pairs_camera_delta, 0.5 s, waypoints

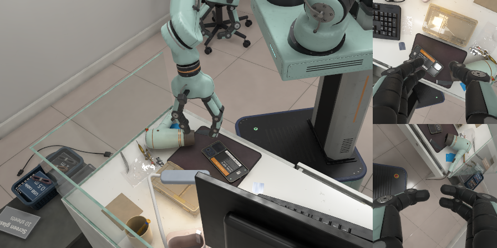R 93 -295 1210, -18 88 44, -97 -8 -23, 20, tips 0 -22 158, 15 20 160, -15 20 160. L 40 8 1009, 18 80 57, -94 -2 34, 57, tips 0 45 183, 15 -35 182, -15 -34 182. Camera 886, -11 -70 -71

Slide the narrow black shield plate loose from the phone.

R: position x=+0 y=+0 z=+0 grip=+1 thumb thumb_x=+0 thumb_y=+0 thumb_z=+0 index index_x=+0 index_y=+0 index_z=-1 middle middle_x=+0 middle_y=+0 middle_z=+0 | L: position x=+32 y=+15 z=+1 rotation rx=+0.4 ry=-11.4 rz=-7.4 grip=+4 thumb thumb_x=+0 thumb_y=+6 thumb_z=-7 index index_x=+0 index_y=+5 index_z=-22 middle middle_x=+0 middle_y=+5 middle_z=-22
